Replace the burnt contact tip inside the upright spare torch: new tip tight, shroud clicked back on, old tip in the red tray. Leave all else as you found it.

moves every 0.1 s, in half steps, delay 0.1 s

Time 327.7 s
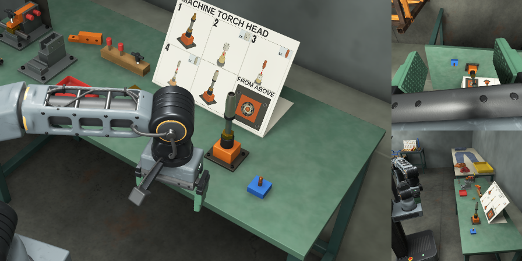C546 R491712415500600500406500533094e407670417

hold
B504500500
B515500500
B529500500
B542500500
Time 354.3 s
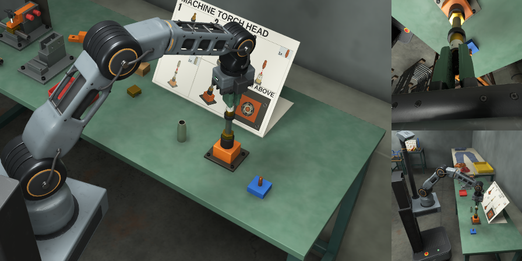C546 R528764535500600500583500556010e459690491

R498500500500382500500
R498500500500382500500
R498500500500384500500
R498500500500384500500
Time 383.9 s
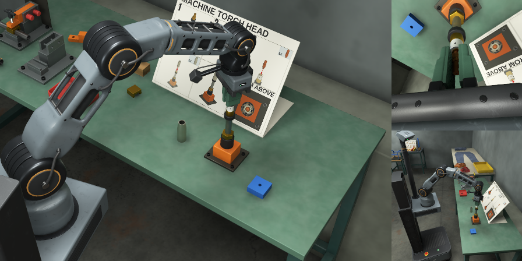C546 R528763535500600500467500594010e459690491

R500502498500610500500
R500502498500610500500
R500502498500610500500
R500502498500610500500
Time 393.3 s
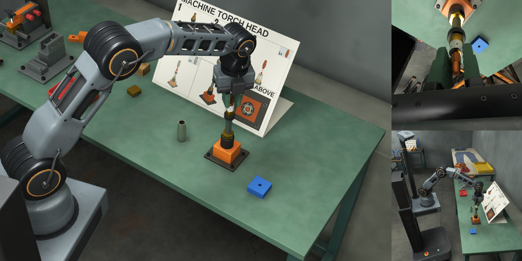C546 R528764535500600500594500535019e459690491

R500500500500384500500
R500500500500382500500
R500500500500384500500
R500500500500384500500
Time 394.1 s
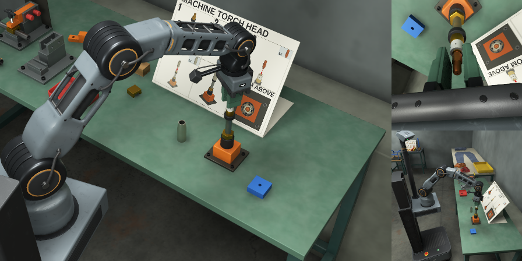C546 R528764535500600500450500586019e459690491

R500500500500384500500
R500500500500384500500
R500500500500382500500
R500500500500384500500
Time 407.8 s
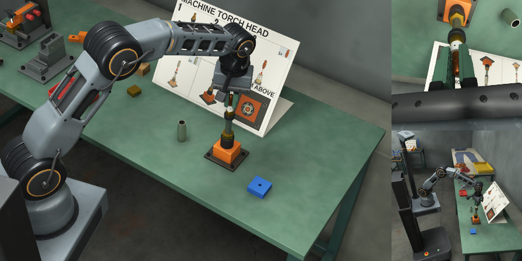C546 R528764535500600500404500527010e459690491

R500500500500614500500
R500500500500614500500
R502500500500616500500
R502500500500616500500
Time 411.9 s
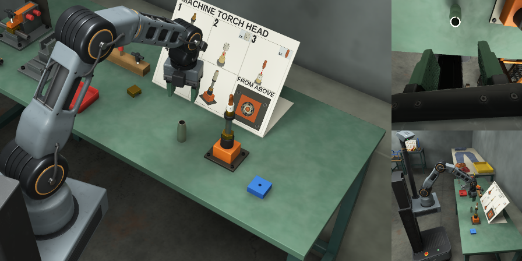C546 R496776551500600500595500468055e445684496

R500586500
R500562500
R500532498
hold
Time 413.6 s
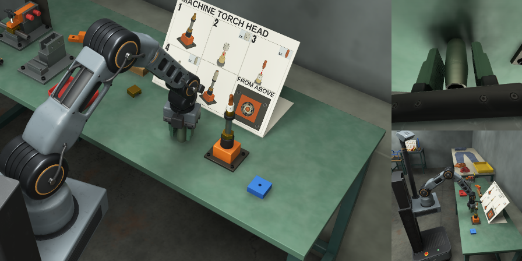C546 R496811552500600500595500468040e456700509

hold
hold
hold
hold
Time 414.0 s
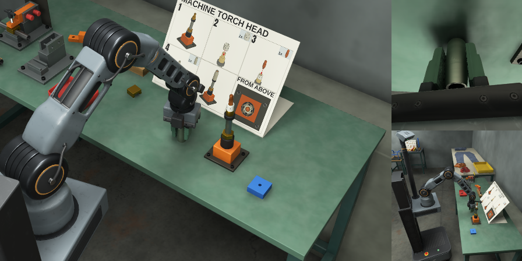C546 R496811552500600500595500468026e456700509

hold
hold
R500474500
R500442500
R500408500
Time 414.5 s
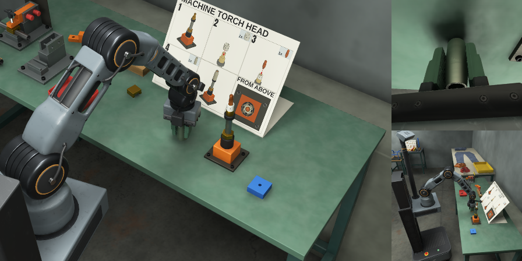C546 R496807552500600500595500468026e456699508

R500388500
R500374502
R500372502
R504370500
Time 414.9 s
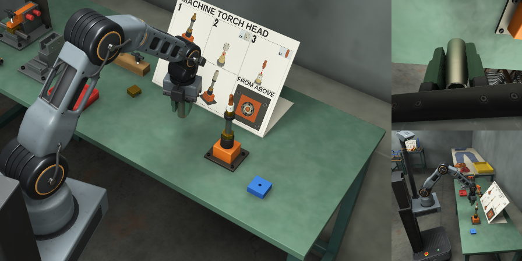C546 R496783552500600500595500468026e449688501

R510372495
R521376490
R533384484
R548406475
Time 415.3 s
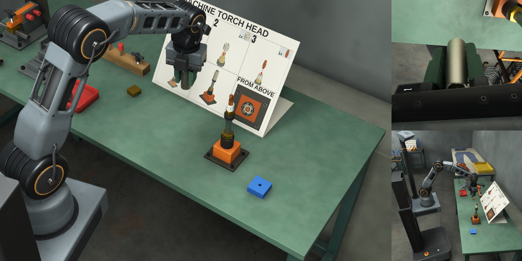C546 R499756550500600500595500468026e443681493

R563432467
R580462459
R591486452
R585502453
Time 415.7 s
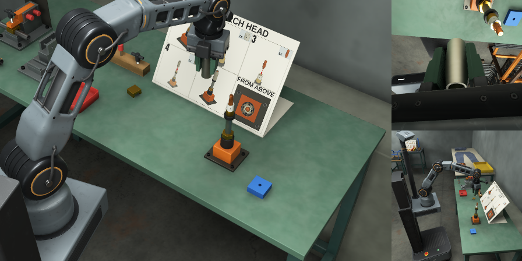C546 R514743542500600500595500468026e447682490

R570510460
R548526475
R527536487
R510526495
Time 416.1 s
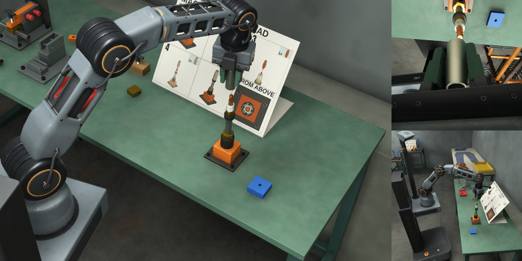C546 R527747535500600500595500468026e456687490

hold
hold
hold
R500518500
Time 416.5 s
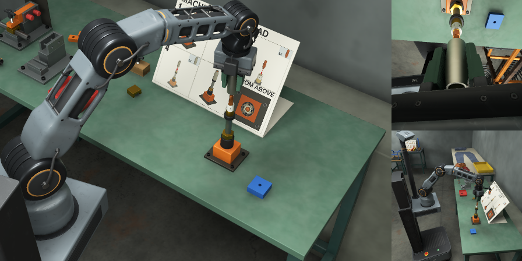C546 R528749535500600500595500468026e457687490

R500534500
R500542500
R498542500
R498542500
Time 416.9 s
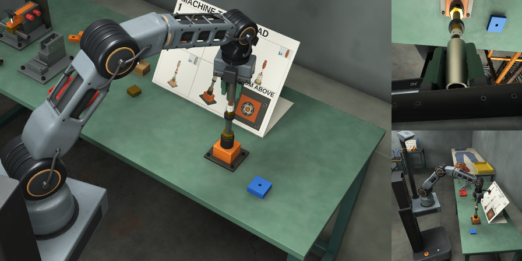C546 R528756535500600500595500468026e458688490

R500542500
R500538500
R500532500
R500524500
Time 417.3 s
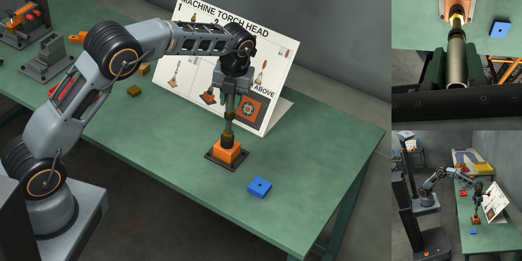C546 R528765535500600500595500468026e459690491

R500522500
R500518500
R500514500
R500520500
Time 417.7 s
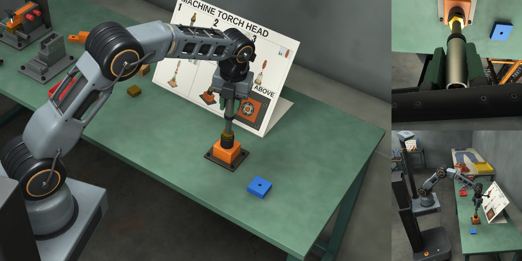C546 R528768535500600500595500468026e460691492

R500522500
R500522500
hold
R500514502
R500508502
R500502502
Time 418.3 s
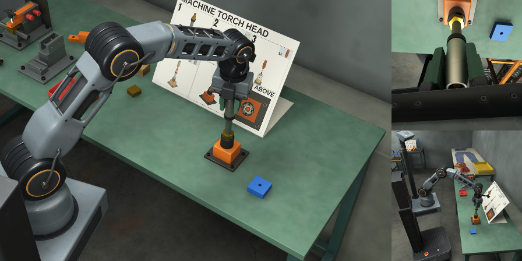C546 R528768535500600500595500468026e460691492

R500498502
hold
hold
R500498502498500500514
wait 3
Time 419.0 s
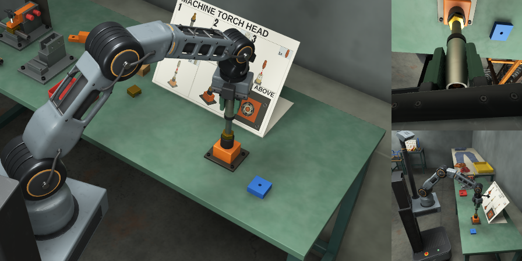C546 R528768535500600500595500468026e460691492

hold
hold
R500488498500500500540
R500470500500500500540
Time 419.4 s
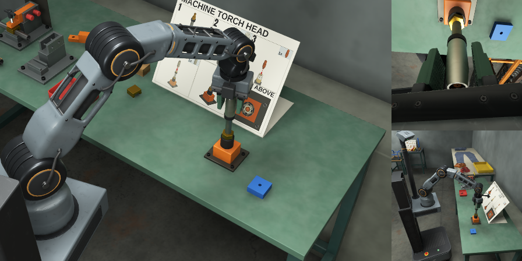C546 R528768535500600500595500468040e460691492

R500444500500500500540
R500422500500500500536
R502408504
R503406508
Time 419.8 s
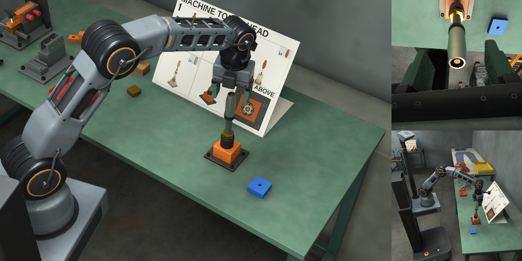C546 R528757535501600500595499468076e458688491

R505418512
R505438513
R503462512
R501484506
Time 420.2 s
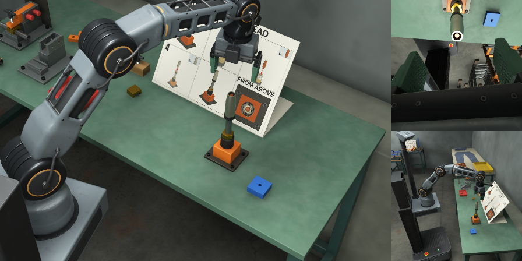C546 R528739537501600500595499468094e457688491

hold
hold
hold
hold
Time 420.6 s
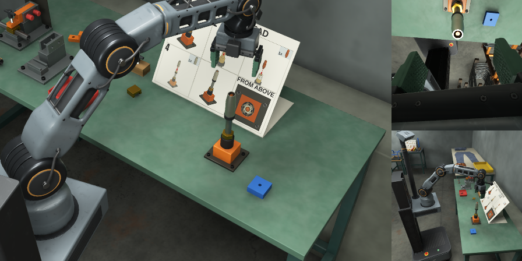C546 R528737538500600500595500468094e457689491

hold
hold
hold
hold
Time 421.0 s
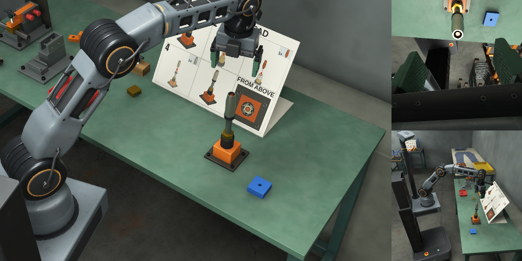C546 R528737538500600500595500468094e457689491

hold
hold
hold
hold
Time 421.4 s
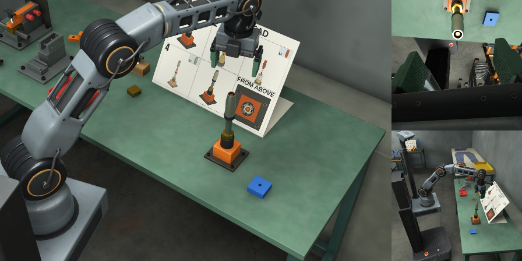C546 R528737538500600500595500468094e457689491

done
